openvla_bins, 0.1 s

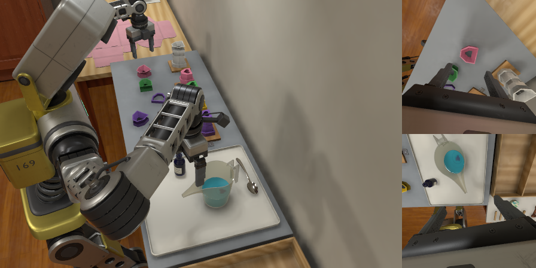R -31 77 903, -1 72 70, 46 62 -63, 110. L -248 -352 1542, 0 72 69, 75 -45 48, 75. Base. Camera 1806, 1 -72 -70

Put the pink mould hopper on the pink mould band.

128 128 128 128 128 128 255 126 131 132 129 128 127 175 128 128 128
